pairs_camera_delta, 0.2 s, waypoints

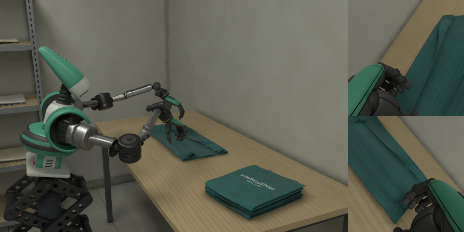R 1 121 1828, 3 96 28, 72 -22 66, 42, tips 15 18 124, 21 75 125, 4 75 125, -13 76 122, -28 78 109. L 7 9 2175, 5 97 26, -99 2 13, 42, tips 15 -18 125, 21 -75 126, 4 -76 126, -12 -75 122, -28 -78 109. Base. Camera 707, -2 -97 -26

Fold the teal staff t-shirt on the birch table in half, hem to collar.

R: position x=-4 y=-2 z=-2 rotation rx=+0.0 ry=-0.6 rz=-0.3 grip=+1 thumb thumb_x=+0 thumb_y=-1 thumb_z=+0 middle middle_x=+0 middle_y=+0 middle_z=+0 ring ring_x=+0 ring_y=-1 ring_z=+0 little little_x=+0 little_y=+0 little_z=+0 | L: position x=+1 y=+0 z=-8 rotation rx=-0.1 ry=+1.0 rz=+0.0 grip=-1 thumb thumb_x=+0 thumb_y=+0 thumb_z=+0 index index_x=+0 index_y=+0 index_z=+0 middle middle_x=+0 middle_y=-1 middle_z=+0 ring ring_x=+0 ring_y=+0 ring_z=+0 | base forward=+0 left=+0 turn_left=+0.0
